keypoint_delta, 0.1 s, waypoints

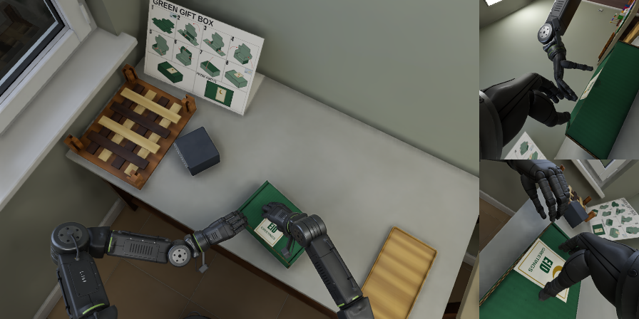R 109 1219 286, 4 100 0, -72 3 70, 81, tips 13 -10 103, 18 85 105, 3 89 105, -11 90 102, -24 88 86. L 2 1208 286, 60 56 56, -66 75 -5, 26, tips 12 -20 104, 17 -58 105, 3 -59 105, -10 -59 102, -23 -61 92. Base. Camera 1316, 0 93 38, 100 0 0

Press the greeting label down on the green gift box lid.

R506506507497500494496502493t500500500i500504498m500500500r500500500l501499500 L520514474515498488495499505t500500500i500500500m500500500r500500500l500500500 B500500500
